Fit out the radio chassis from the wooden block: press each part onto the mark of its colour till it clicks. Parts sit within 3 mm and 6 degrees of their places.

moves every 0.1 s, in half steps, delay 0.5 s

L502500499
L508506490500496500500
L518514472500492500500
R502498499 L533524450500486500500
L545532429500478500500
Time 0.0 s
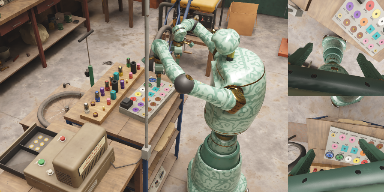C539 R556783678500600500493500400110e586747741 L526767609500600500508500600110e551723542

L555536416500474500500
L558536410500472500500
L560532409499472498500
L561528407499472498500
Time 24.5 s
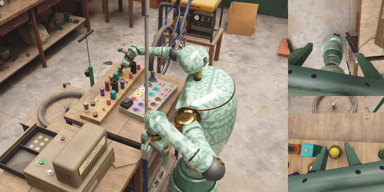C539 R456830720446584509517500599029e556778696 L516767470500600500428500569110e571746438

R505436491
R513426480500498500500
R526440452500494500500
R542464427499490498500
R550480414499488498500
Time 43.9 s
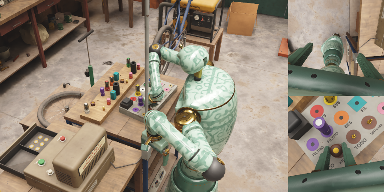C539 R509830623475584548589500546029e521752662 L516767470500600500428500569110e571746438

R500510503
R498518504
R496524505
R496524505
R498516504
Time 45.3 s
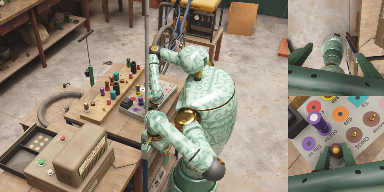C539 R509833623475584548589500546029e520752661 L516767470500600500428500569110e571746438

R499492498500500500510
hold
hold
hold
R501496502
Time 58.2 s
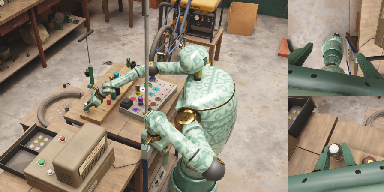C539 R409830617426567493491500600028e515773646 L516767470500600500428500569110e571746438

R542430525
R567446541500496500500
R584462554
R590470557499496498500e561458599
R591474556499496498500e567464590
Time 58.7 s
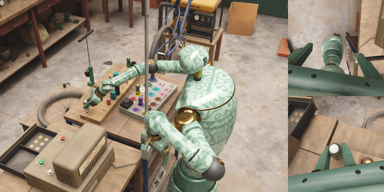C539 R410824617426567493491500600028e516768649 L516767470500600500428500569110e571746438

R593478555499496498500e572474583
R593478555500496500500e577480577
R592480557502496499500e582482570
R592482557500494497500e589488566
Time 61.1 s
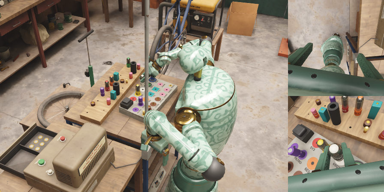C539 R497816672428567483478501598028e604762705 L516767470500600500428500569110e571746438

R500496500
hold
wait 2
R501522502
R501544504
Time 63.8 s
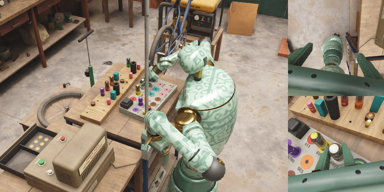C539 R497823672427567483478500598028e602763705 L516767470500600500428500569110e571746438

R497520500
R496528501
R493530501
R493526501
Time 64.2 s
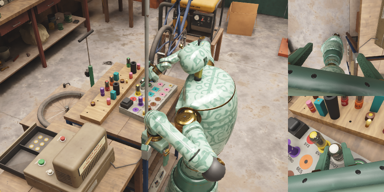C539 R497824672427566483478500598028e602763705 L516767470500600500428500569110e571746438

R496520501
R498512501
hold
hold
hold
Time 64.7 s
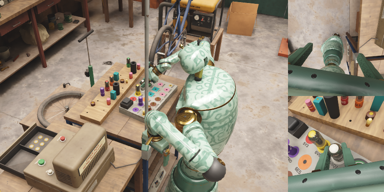C539 R497826672427566483478500598028e601763705 L516767470500600500428500569110e571746438

R497510500
hold
R500502500
R501496502
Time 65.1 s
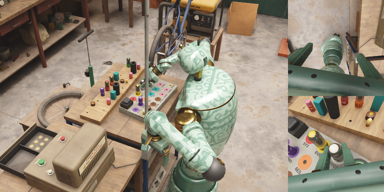C539 R497826672427566483478500598028e601763705 L516767470500600500428500569110e571746438

R502494499
R502494499
hold
hold
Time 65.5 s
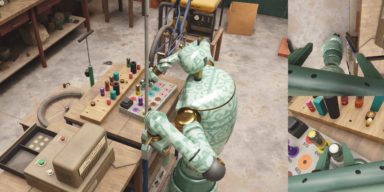C539 R497826672427566483478500598028e601763705 L516767470500600500428500569110e571746438

R503494500500500500510
R503494500500500500509
hold
hold
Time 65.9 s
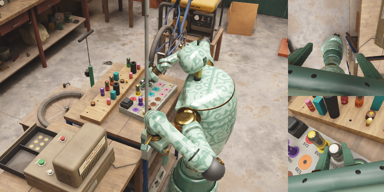C539 R497826672428567483478501598028e601763705 L516767470500600500428500569110e571746438

R500498500
R500480500
R500456500
R498432501500502500500
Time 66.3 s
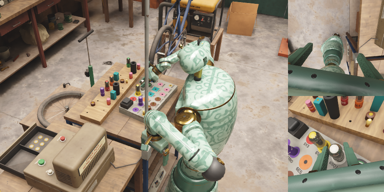C539 R497825672427567483478501598037e602763705 L516767470500600500428500569110e571746438

R491422505500504497500
R468450524499516493500
R446488542499528488505
R432514550497532487500e416478506
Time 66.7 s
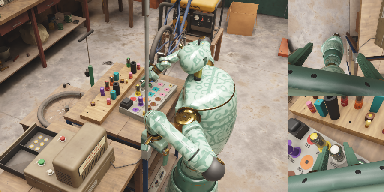C539 R497822672428567483478501598037e602763705 L516767470500600500428500569110e571746438

R432526553499534486500e413478502
R435530553500534487500e411482496
R436536552500536487500e413486492
R436540552499536486500
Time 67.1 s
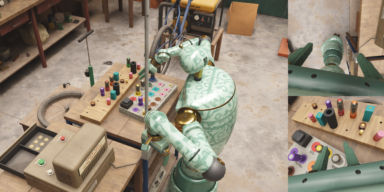C539 R491810677429570491489502599042e598760706 L516767470500600500428500569110e571746438

R436544552499534486500
R441548548500532487500
R447550543500530490500
R462546532499522493500
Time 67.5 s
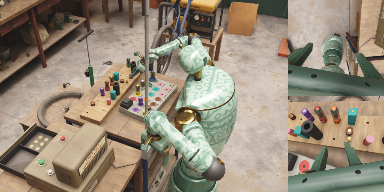C539 R479815686435576504510503599042e584757706 L516767470500600500428500569110e571746438

R477538520501514494500
R490522510
hold
hold
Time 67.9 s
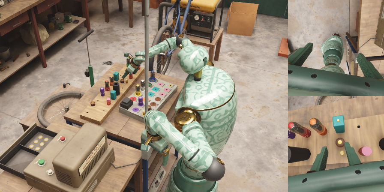C539 R466825696446582518534502594042e566757702 L516767470500600500428500569110e571746438

R502500499
R502504499
R502520499
R503536498
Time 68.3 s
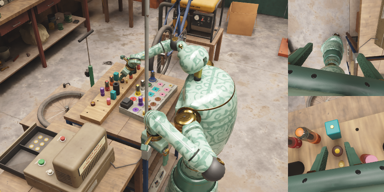C539 R461831700451584522542500591042e556760698 L516767470500600500428500569110e571746438

R502532499
R500518500
R500506500
hold
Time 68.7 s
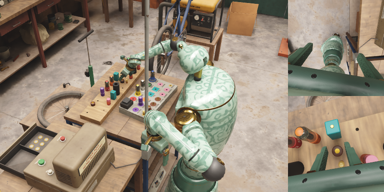C539 R461833700450584522542500591042e556761698 L516767470500600500428500569110e571746438

hold
R502500499500500500460
R500500500500500500460
R501500502500500500460
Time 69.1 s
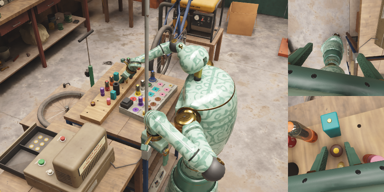C539 R461838700450584522542500591042e556763698 L516767470500600500428500569110e571746438

hold
R502496499
R502478499
R500454500e504470502
R500426500
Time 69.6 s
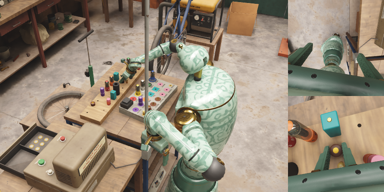C539 R461838700450584522542500591029e555763698 L516767470500600500428500569110e571746438

R504410495500502500500
R518414481500508500500
R533428462499516498500
R549452442499524498500
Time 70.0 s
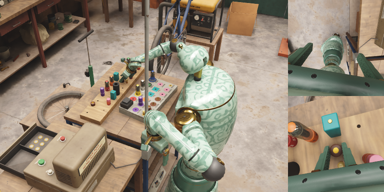C539 R462835700450584522542500591029e556762698 L516767470500600500428500569110e571746438

R562472427500530500500
R570486421502532499500
R570490421500534497500e486474488
R570494418499534498500e477468483
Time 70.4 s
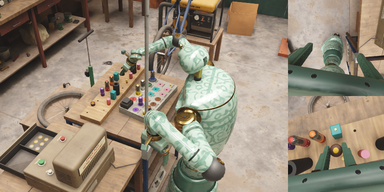C539 R464818697451584524545500589029e559754699 L516767470500600500428500569110e571746438

R570496418499534498500e468472479
R572498417500534497500
R572500417502534499500
R572500417502534499500
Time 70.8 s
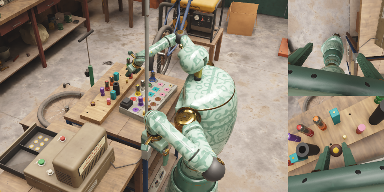C539 R478812680458584535565500576029e561747699 L516767470500600500428500569110e571746438

R570502418499534498500
R570506418499534498500
R572510417500534500500
R572518417502534499500
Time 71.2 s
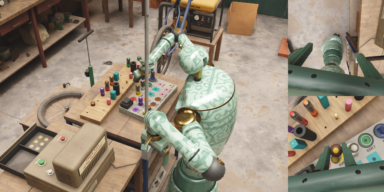C539 R491811665467584543579501561029e556742696 L516767470500600500428500569110e571746438

R565528424500532497500
R542548450499520498500
R517564479
R505558496
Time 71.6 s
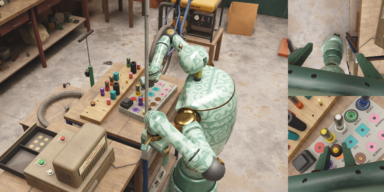C539 R506812649477584550592501540029e544740687 L516767470500600500428500569110e571746438

R502540499500502500500
R500520497
hold
hold
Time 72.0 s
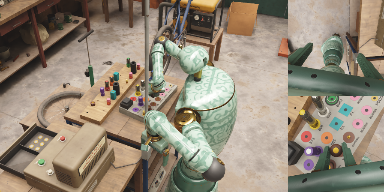C539 R517821636487584553597500523029e529748674 L516767470500600500428500569110e571746438

hold
R501508502
R501518502
R501528502
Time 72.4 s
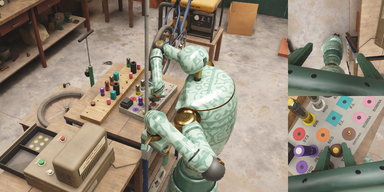C539 R517826635488584553598500522029e528752674 L516767470500600500428500569110e571746438

R501530502
R503520500
hold
R500502500
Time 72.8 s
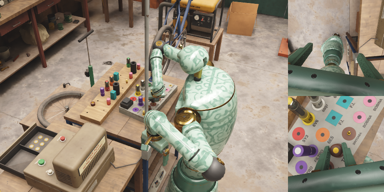C539 R517828636488584553597500522029e528752674 L516767470500600500428500569110e571746438

hold
R500504500
R500510503
R499518506
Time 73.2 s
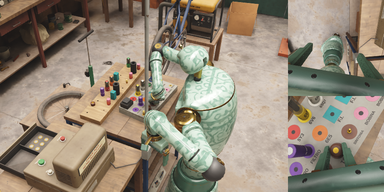C539 R518832636487584553598500522029e527756673 L516767470500600500428500569110e571746438

R499524506
R499526506
R499518506
R501510504
R501508504
hold
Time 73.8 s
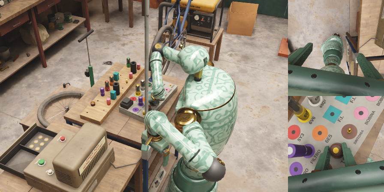C539 R517832636487583554598501522029e527756673 L516767470500600500428500569110e571746438

hold
R501500502
R502494499
hold
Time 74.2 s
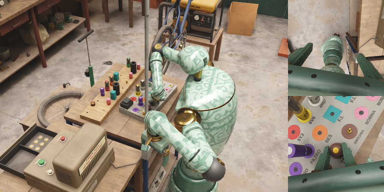C539 R517833636487583554598501522029e527756673 L516767470500600500428500569110e571747438

R502492499499500498500
hold
hold
R502492499500500500510
R502492499500500500509
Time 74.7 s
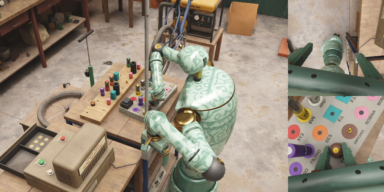C539 R517833636487584553597501522029e527756673 L516767470500600500428500569110e571746438

hold
hold
R501498502
R501478502
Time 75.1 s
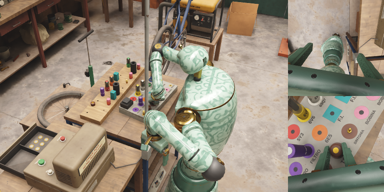C539 R517833636487584553598501522032e527756673 L516767470500600500428500569110e571746438

R498454501500498500500
R487432503500494500500
R472424506500490500500
R442442517500478500500
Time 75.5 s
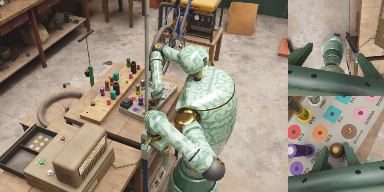C539 R518832636487584553598501522038e527756673 L516767470500600500428500569110e571746438

R416468525500468500504
R401486529500462500500
R398492528500460500500
R398496528500460500500
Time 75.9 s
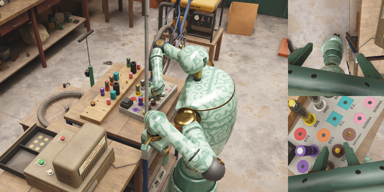C539 R516823636486584552597501524038e529750675 L516767470500600500428500569110e571746438

R398498528501460502500
R398502528500460503500
R400504527500460503500
R400508527498460501500e499522506
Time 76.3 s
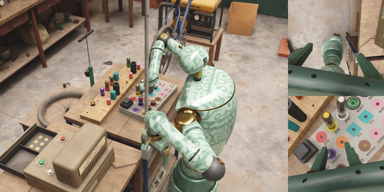C539 R501815640476584549590500543042e534742679 L516767470500600500428500569110e571746438

R400510527498460501500e497522502
R406514525500462503500
R416518522500466503500
R437526516501474502500
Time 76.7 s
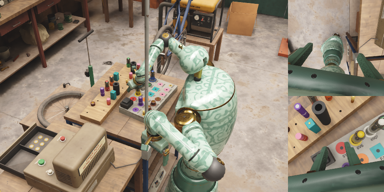C539 R477814647463584539572500569042e537745682 L516767470500600500428500569110e571747438

R457526510501482502500
R478518504
R496512501
R500504500498500501500
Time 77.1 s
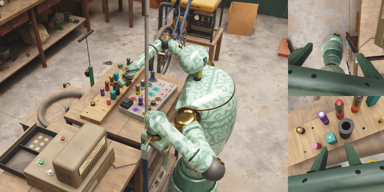C539 R457817652454584527551500586042e536750682 L516767470500600500428500569110e571746438

hold
hold
R502520499
R502540499
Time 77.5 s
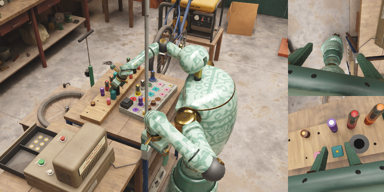C539 R449820654451584523541500591042e534753681 L516767470500600500428500569110e571746438

R502550499
R500546500
R502540503
R500520503
